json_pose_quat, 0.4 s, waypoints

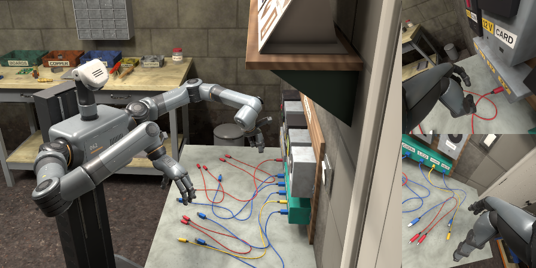R 504 -50 201, 0 0 -100, 100 0 0, 96, tips 17 -13 122, 29 106 123, 6 107 125, -18 107 121. L 553 477 123, 34 5 -94, 51 -85 14, 9, tips 18 -28 107, 26 -64 108, 6 -44 75, -13 -40 66. Base. Camera 1256 -959 1002, -52 73 -45, 82 57 -3
{"right": {"position": [0.504, -0.050, 0.201], "rotation": [0.001, -0.707, -0.707, 0.000], "gripper": 0.096, "thumb": [0.017, -0.013, 0.122], "index": [0.029, 0.106, 0.123], "middle": [0.006, 0.107, 0.125], "ring": [-0.018, 0.107, 0.121]}, "left": {"position": [0.553, 0.477, 0.123], "rotation": [0.025, 0.946, 0.273, 0.173], "gripper": 0.009, "thumb": [0.018, -0.028, 0.107], "index": [0.026, -0.064, 0.108], "middle": [0.006, -0.044, 0.075], "ring": [-0.013, -0.040, 0.066]}, "base": [0.000, 0.000, 0.000]}

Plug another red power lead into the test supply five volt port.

{"right": {"position": [0.503, -0.050, 0.201], "rotation": [0.000, -0.707, -0.707, 0.000]}, "left": {"position": [0.466, 0.460, 0.137], "rotation": [0.118, 0.828, 0.498, 0.229], "thumb": [0.017, -0.028, 0.108], "index": [0.025, -0.064, 0.109], "middle": [0.006, -0.044, 0.074]}}
